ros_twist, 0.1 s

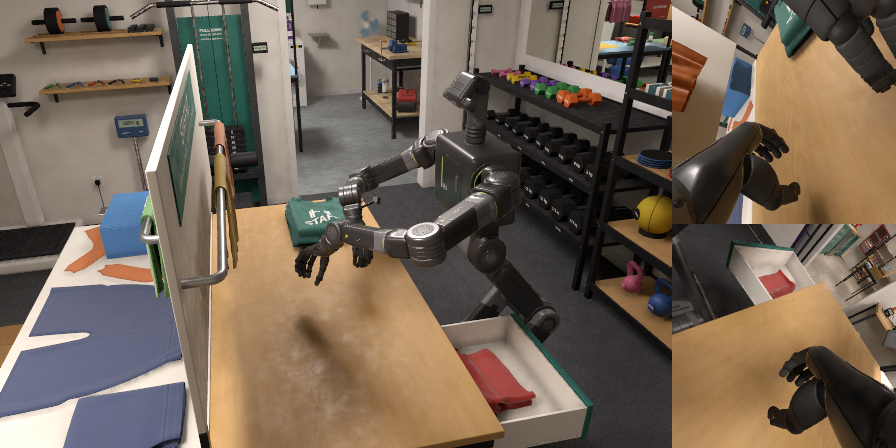R 380 -31 903, 14 -14 -98, -25 95 -17, 46, tips 15 17 124, 21 77 125, 4 77 125, -13 77 121, -27 79 109. L 562 47 905, 32 14 -94, -32 95 4, 45, tips 15 -17 124, 21 -77 126, 4 -77 125, -12 -77 121, -27 -79 109. Base. Camera 806 1529 1837, -19 -88 -44, -97 23 -3

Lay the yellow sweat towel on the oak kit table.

right_twist: {linear: {x: 0.000, y: 0.000, z: 0.000}, angular: {x: 0.00, y: 0.00, z: 0.00}}
right_gripper: {position: 0.045}
right_thumb: {thumb_x: 0.000, thumb_y: 0.000, thumb_z: 0.000}
right_index: {index_x: 0.000, index_y: 0.000, index_z: 0.000}
right_middle: {middle_x: 0.000, middle_y: 0.000, middle_z: 0.000}
right_ring: {ring_x: 0.000, ring_y: 0.000, ring_z: 0.000}
right_little: {little_x: 0.000, little_y: 0.000, little_z: 0.000}
left_twist: {linear: {x: 0.000, y: 0.000, z: 0.000}, angular: {x: 0.00, y: 0.00, z: 0.00}}
left_gripper: {position: 0.045}
left_thumb: {thumb_x: 0.000, thumb_y: 0.000, thumb_z: 0.000}
left_index: {index_x: 0.000, index_y: 0.000, index_z: 0.000}
left_middle: {middle_x: 0.000, middle_y: 0.000, middle_z: 0.000}
left_ring: {ring_x: 0.000, ring_y: 0.000, ring_z: 0.000}
left_little: {little_x: 0.000, little_y: 0.000, little_z: 0.000}
cmd_vel: {linear: {x: 0.004, y: -0.002}, angular: {z: -0.05}}
